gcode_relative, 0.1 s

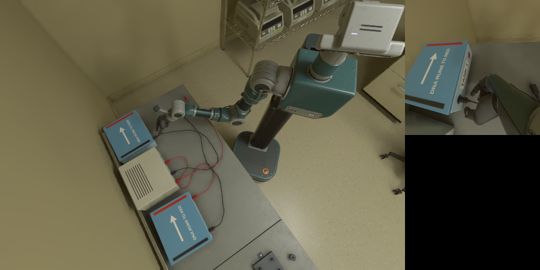R 263 -636 76, 73 -18 -65, -58 -67 -47, 17, tips 16 25 124, 15 69 125, 6 43 74, -10 40 66, -21 39 60. Base. Camera 584 -217 1077, -35 -16 -92, -31 95 -5

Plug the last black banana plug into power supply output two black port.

G91 G1 X-6.1 Y3.7 Z0.6 A-0.5 B1.5 C-3.7 S16.9
